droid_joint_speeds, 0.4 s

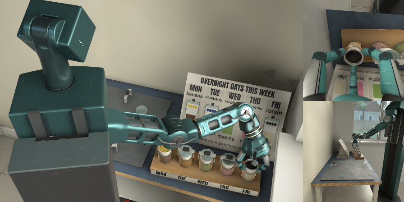R joints 75 52 45 -40 -78 -113, 157 -590 907, -6 -4 -100, 77 64 -7, 47, tips 0 -32 152, 28 16 152, -28 16 152. Torso joints 685. Base. Camera -588 -162 2012, 71 -5 -70, -9 -100 -2

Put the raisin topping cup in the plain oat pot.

[0.00, 0.00, 0.07, 0.01, -0.05, -0.04, 0.65, 0.000, -0.022, 0.005, 0.028, 0.019, 0.009, -0.028, 0.014, 0.008, 0.000, 0.000, 0.000, 0.000]
